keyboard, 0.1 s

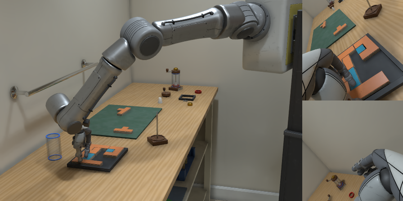R 560 197 2044, -88 47 -3, 2 10 99, 104, tips 9 -10 133, 25 112 135, 7 113 135, -11 113 131. L -248 559 1254, -1 100 -3, -27 -3 -96, 15, tips 15 -29 134, 17 -72 135, 7 -48 69, -11 -46 61. Base. Camera 600, 0 27 96, 100 1 0

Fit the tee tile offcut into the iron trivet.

L> z4 middle 0 0 1 ring 0 0 3
